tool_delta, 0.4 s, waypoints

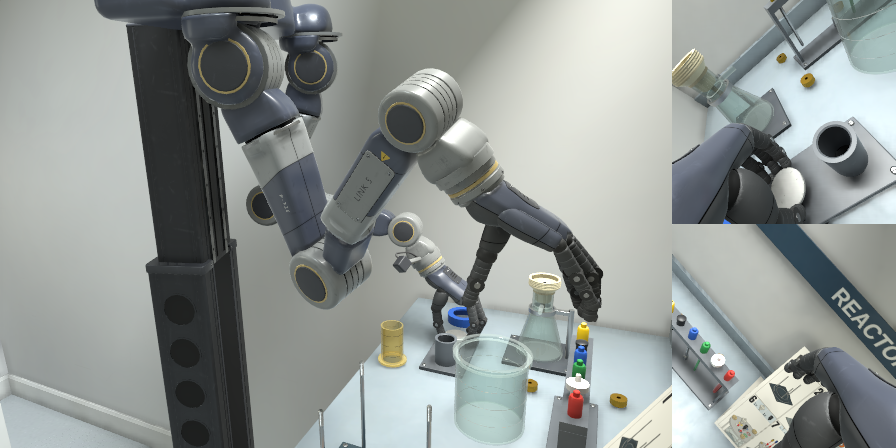R 198 245 529, 0 100 0, 98 0 -18, 96, tips 15 -12 123, 21 106 124, 4 106 125, -13 107 122, -28 104 102. L 227 521 976, 0 100 0, -89 0 45, 41, tips 15 -18 124, 21 -74 126, 4 -75 125, -12 -69 122, -28 -71 110. Base. Camera 555, -1 28 96, 100 4 0

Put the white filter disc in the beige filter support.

R500500500 L496478377500500500486t500496499i500504500m500502500r500499500l500500500 B500500500
